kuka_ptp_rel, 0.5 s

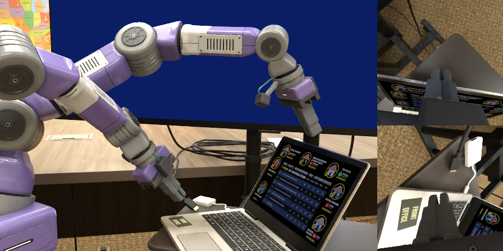R joints -52 75 28 79 93 -33 -45, 275 440 755, 31 54 -78, 0 82 57, 3. L joints 44 39 32 52 -55 62 36, 549 594 922, 32 39 -87, 77 -63 0, 4. Torso joints 54. Camera 826 -322 1062, -56 82 -14, 83 56 0

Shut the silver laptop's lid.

R: PTP_REL {A1 -5.98, A2 -0.25, A3 -5.57, A4 1.96, A5 -5.61, A6 -7.24, A7 -6.16}
R: GRIP(6.7)
L: PTP_REL {A1 0.10, A2 0.00, A3 -0.03, A4 0.19, A5 0.01, A6 -0.19, A7 0.07}
L: GRIP(6.9)
